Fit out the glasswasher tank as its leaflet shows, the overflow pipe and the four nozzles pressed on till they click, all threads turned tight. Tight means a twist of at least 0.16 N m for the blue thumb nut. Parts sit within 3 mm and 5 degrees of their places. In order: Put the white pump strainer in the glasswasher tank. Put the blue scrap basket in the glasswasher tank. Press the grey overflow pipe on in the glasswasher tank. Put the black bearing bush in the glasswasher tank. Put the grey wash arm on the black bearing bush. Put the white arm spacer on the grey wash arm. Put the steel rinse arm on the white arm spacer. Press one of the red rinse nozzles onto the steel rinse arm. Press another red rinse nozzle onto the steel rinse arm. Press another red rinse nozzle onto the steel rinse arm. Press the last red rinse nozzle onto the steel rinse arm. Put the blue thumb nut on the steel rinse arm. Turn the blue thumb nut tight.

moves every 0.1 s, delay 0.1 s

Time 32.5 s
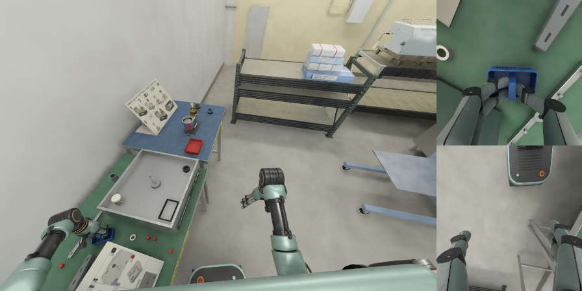C548 R545680318500600500400500494126t500425646i512574647m488574647e548636240 L351715294500600500405500470007t500517645i512493646m488493646e386618233

L504472499500497500500
L510461497499493501500
L518454496498489501500
L524454495497488501500
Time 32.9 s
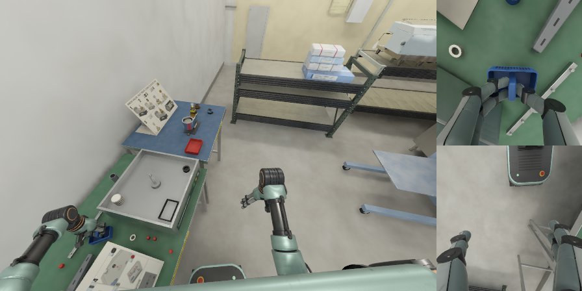C548 R545680318500600500400500494126t500425646i512574647m488574647e548636240 L354703293499600499407499462007t500517645i512493646m488493646e379611224

L529455496497488500500
L532457497497488500500
L534459499497488500500
L536461502498488500500
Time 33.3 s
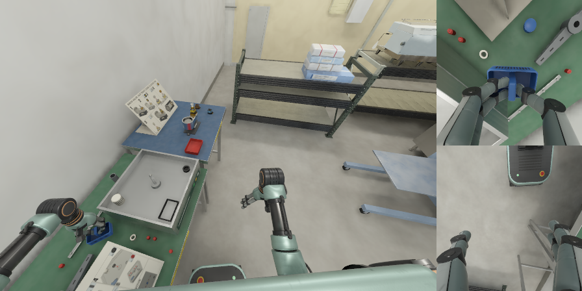C548 R545680318500600500400500494126t500425646i512574647m488574647e548636240 L364686292498600495414496449007t500517645i512493646m488493646e372603219

L538464505499487500500
L541471510500487500500
L543477516501487499500
L544485521502486499500
